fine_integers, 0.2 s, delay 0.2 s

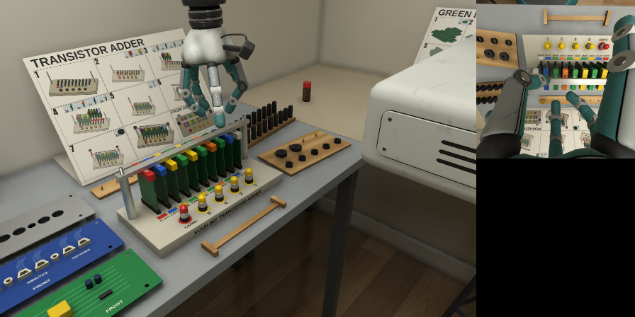R 540 83 183, -4 1 -100, 79 61 -3, 40, tips 0 -29 147, 111 -36 131, 16 22 146, -16 22 146, -112 -36 130. Base. Camera 29 491 441, 64 -58 -50, -69 -72 -4
53977,8336,18328,-13766,-27823,187,3963,0,-2856,14665,11071,-3587,13065,1598,2216,14644,-1607,2241,14606,-11188,-3645,13010,0,0,0

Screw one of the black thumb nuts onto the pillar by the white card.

52966,2361,18377,-4374,-30922,240,4011,0,-2869,14664,11191,-3614,12955,1622,2210,14649,-1675,2320,14618,-11345,-3681,12848,-5,6,0
